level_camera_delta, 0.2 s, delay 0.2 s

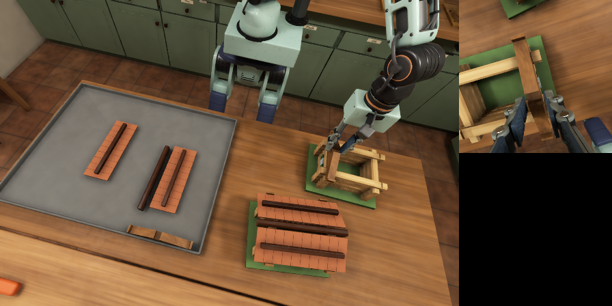R 352 535 340, 0 100 -1, -96 0 27, 29. Base. Camera 671, 7 87 49, 100 -8 0

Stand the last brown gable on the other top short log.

R455436480500511500500
